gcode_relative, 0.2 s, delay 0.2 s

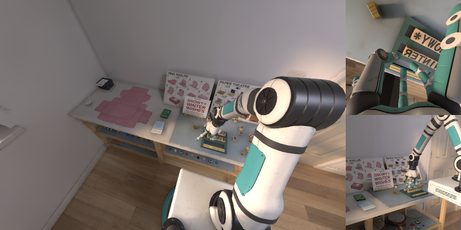R 489 78 81, 4 5 -100, -47 -88 -6, 32, tips 0 -24 147, 113 -37 129, 14 19 147, -14 19 147, -112 -37 129. Base. Camera 14 210 828, 59 19 -78, 30 -95 0

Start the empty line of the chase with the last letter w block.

G91 G1 X12.6 Y0.2 Z-0.9 A1.1 B0.5 C-15.0 S31.5
